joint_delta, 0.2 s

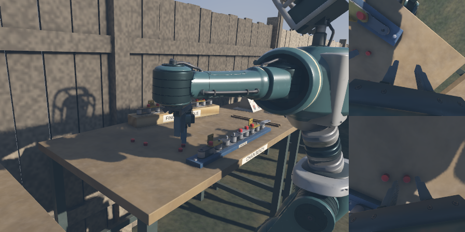R joints 80 -7 -95 58 -97 82 21, 489 89 38, 0 -1 -100, 71 -71 0, 40. L joints 89 69 -88 126 -90 91 -101, 360 269 145, 1 0 -100, -37 93 0, 40. Torso joints 422. Base. Camera -188 912 417, 65 -72 -25, -74 -67 3

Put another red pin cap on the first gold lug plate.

R484498490492491484498500 B500500500
